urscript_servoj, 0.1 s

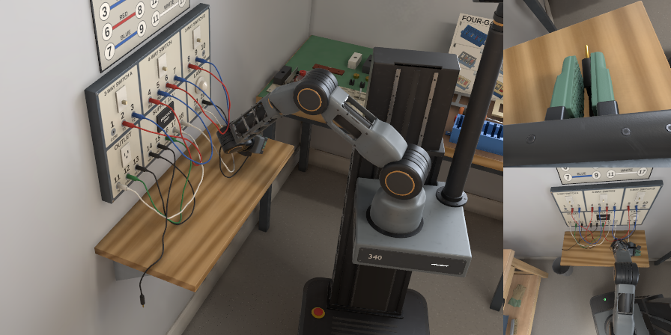R joints 107 51 88 -62 72 -42, -235 -418 44, -76 38 -53, 45 89 0, 11. Torso joints 466. Base. Camera 1388 -236 1213, -78 -10 -62, -15 99 3
servoj([1.8732, 0.8977, 1.5374, -1.0745, 1.2494, -0.7405])
rq_move(225)
set_torso([0.466])
set_base([0.000, 0.000, 0.0000])

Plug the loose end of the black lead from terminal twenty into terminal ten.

servoj([1.8734, 0.7469, 1.7151, -1.1386, 1.1670, -0.7563])
rq_move(255)
set_base([0.000, 0.000, -0.0003])
